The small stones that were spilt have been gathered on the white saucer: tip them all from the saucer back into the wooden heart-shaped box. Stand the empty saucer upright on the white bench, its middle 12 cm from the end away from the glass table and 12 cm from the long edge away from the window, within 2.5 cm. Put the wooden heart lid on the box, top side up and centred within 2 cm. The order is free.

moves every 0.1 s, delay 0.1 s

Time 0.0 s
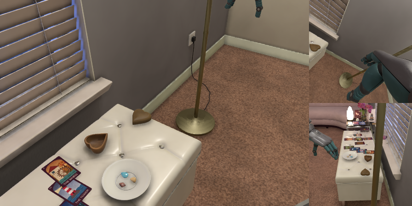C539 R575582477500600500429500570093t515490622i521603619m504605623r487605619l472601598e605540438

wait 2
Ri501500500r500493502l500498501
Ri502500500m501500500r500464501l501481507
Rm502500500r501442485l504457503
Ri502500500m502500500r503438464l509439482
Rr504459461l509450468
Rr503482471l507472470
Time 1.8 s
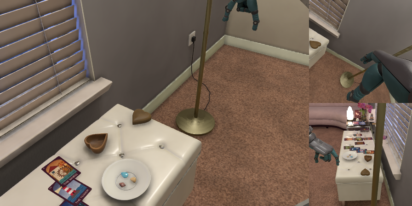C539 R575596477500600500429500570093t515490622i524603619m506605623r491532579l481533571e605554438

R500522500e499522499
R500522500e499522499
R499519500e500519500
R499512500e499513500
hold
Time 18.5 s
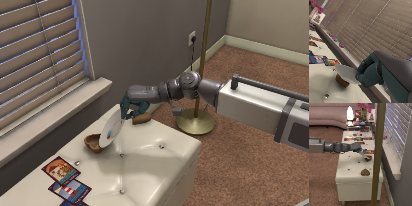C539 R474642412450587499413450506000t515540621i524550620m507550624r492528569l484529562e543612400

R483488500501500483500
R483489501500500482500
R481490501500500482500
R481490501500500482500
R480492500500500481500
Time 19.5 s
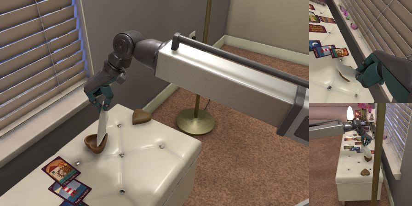C539 R456635412512599499401512506000t515540621i524550620m507550624r492528569l484529562e500585402

R496498501500500496500
hold
hold
hold
hold
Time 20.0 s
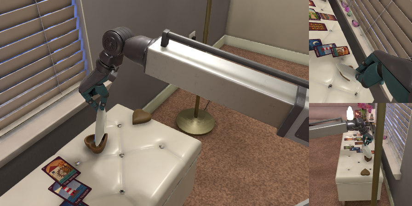C539 R456635412515599499401515506000t515540621i524550620m507550624r492528569l484529562e497584403

hold
hold
hold
hold
hold
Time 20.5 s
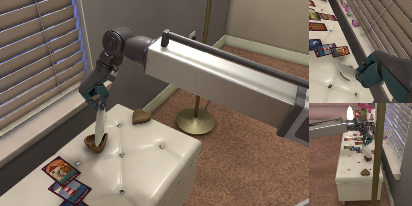C539 R455635412515599499401515506000t515540621i524550620m507550624r492528569l484529562e497584403

hold
hold
R501495500500500499500
R504492501
R512494501500499503500
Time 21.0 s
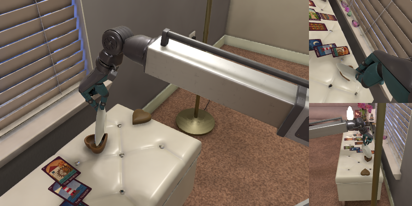C539 R456633412516599500401516506000t515540621i524550620m507550624r492528569l484529562e497582403

R522499501500499509500
R530505501500499514500
R534509502500499518500
R535510501500499519500
R535510501500499519500
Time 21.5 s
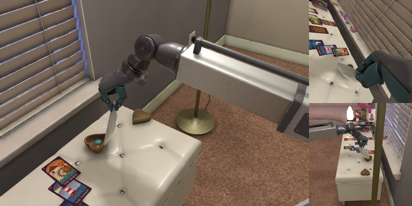C539 R470636412490600500401490504000t515540621i524550620m507550624r492528569l484529562e524591401

R535511501500499520500
R535512502499498520500
R535512502499498519500
R534512502500499519500
R535512501500499519500
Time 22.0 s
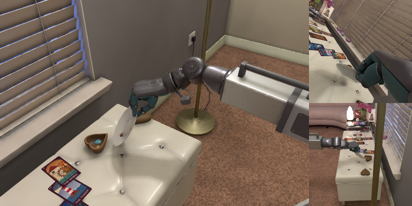C539 R487642413455589500411455501000t515540621i524550620m507550624r492528569l484529562e554609400

R535512501500499519500
R534512501499499519500
R533513502499499519500
R532514502500498519500
R528515502500499517500
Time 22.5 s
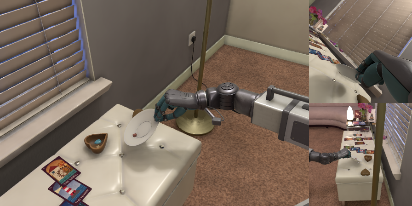C539 R505648413427568499432427500000t515540621i524550620m507550624r492528569l484529562e577629399

R520519502500499513500
R512523501500499509500
R505527500500499505500
R501528500499500503500
R502527500
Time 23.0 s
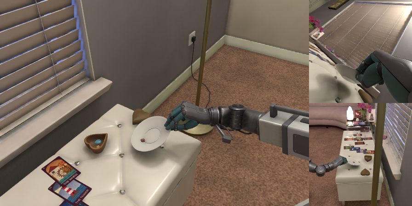C539 R511660413417556499444417500000t515540621i524550620m507550624r492528569l484529562e583646399

R505523500
R507519500
R507517501
R506515501
R504513501
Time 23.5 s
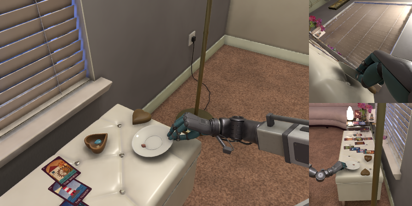C539 R514670413417556499444417500000t515539621i524550620m507550624r492528569l484529562e585655400

R502509501
R501506500
R501503500
hold
hold
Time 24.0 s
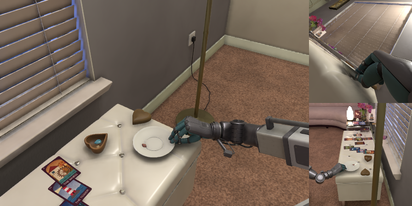C539 R515673413417555499445417500000t515539621i524549619m507550624r492528569l484529562e586657400

R500500500500500500500
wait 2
R499499501
R499497501500500501500
R498493500500500503500
R497491500500500505500
R496489500500500507500
